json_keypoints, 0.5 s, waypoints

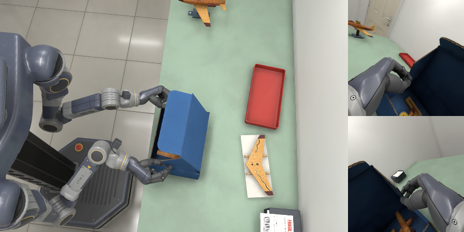R 483 -17 147, 85 40 -33, 45 -89 10, 1, tips 16 38 124, 25 56 126, 6 53 124, -11 43 56, -22 42 51. L 483 213 141, 85 -40 -35, -46 -88 -10, 0, tips 15 -42 123, 24 -50 125, 6 -52 124, -10 -43 56, -22 -42 52. Base. Camera 532 -238 1224, -4 36 -93, 99 10 0
{"right": {"points": [380.6, -64.8, 186.7, 478.4, -7.8, 145.5, 487.9, -26.6, 147.6], "thumb": [16.2, 37.9, 124.3], "index": [24.7, 55.6, 125.5], "middle": [5.7, 52.6, 124.4], "ring": [-10.6, 42.7, 55.8], "little": [-22.0, 41.8, 51.1]}, "left": {"points": [381.7, 260.9, 183.1, 478.8, 204.5, 139.5, 487.9, 222.1, 141.6], "thumb": [14.9, -42.2, 123.4], "index": [23.6, -50.3, 124.9], "middle": [6.3, -51.6, 123.8], "ring": [-10.2, -42.6, 56.4], "little": [-22.1, -42.1, 51.5]}, "base": [0.0, 0.0, 0.000]}

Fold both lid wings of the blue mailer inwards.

{"right": {"points": [376.0, -63.8, 166.4, 475.5, -7.5, 128.6, 484.5, -25.2, 131.1], "thumb": [15.6, 46.5, 121.1], "index": [23.1, 50.2, 123.8], "middle": [5.7, 51.2, 123.7], "ring": [-10.8, 43.0, 55.4], "little": [-21.5, 41.7, 51.1]}, "left": {"points": [376.1, 260.8, 165.6, 470.4, 194.7, 126.1, 489.1, 231.4, 131.2], "thumb": [14.9, -28.4, 124.1], "index": [23.7, -65.0, 125.7], "middle": [6.3, -65.2, 124.9], "ring": [-10.0, -40.6, 64.8], "little": [-21.3, -38.7, 59.8]}, "base": [0.0, 0.1, 0.000]}
